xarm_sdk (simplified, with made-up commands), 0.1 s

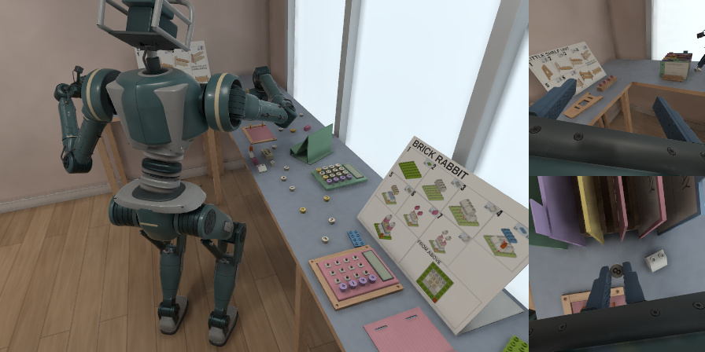R 624 -173 72, 34 15 -93, 57 -82 8, 18. L 375 441 253, 91 -41 -7, -41 -83 -37, 110. Base. Camera -913 -581 715, 81 21 -55, 23 -97 -3
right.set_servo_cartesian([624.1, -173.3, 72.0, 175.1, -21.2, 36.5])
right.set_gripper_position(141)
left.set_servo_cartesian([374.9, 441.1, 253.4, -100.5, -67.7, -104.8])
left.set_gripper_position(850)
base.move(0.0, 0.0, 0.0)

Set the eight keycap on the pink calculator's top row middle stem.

right.set_servo_cartesian([589.1, -189.1, 110.1, 169.5, -17.7, 47.7])
right.set_gripper_position(100)
left.set_servo_cartesian([374.8, 441.1, 253.6, -100.5, -67.7, -104.8])
